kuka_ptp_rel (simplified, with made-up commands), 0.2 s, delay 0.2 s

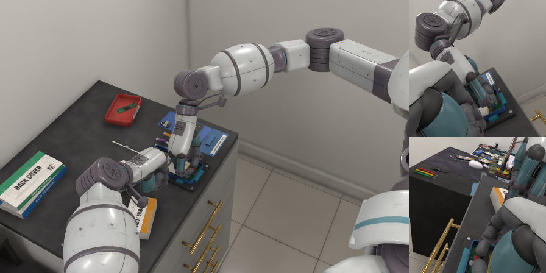R joints 88 43 -75 100 105 -66 -33, 618 -45 924, -25 3 -97, 7 100 2, 0, tips 24 43 133, 27 72 136, 9 56 79. L joints 95 50 -81 101 122 -52 -53, 648 64 976, -9 -28 -96, -3 96 -28, 0, tips 30 -55 100, 26 -60 154, 8 -54 93. Torso joints 478. Base. Camera 218 628 1911, 32 -60 -73, -88 -47 0

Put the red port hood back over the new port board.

R: PTP_REL {A1 0.00, A2 0.15, A3 0.05, A4 0.23, A5 0.00, A6 0.01, A7 0.08}
L: PTP_REL {A1 0.03, A2 0.03, A3 -0.02, A4 0.11, A5 -0.06, A6 0.05, A7 0.09}
